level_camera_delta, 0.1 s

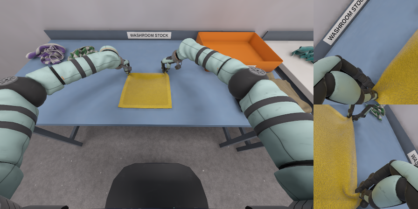R 54 449 519, -3 100 2, -82 -3 57, 0, tips 12 45 101, 19 46 106, 4 33 99. L -178 450 506, 0 100 3, -11 3 -99, 0, tips 14 -34 105, 18 -46 105, 4 -43 106. Base. Head 0 46. Camera 1274, 0 85 52, 100 0 0

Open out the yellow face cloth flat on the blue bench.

R500504505500500500500t507525482i496472484m501499500 L501504504500500500500t505461475i497525485m500514492
